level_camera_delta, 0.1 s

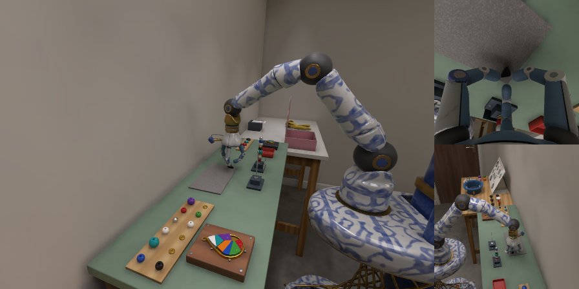R 65 377 839, 0 100 0, 34 0 94, 23, tips 0 -20 132, 17 10 132, -17 10 132. Base. Camera 405, 0 32 95, 100 -1 0

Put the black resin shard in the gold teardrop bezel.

R500510500500500500496t500502499i497498498m503498498 B500500500
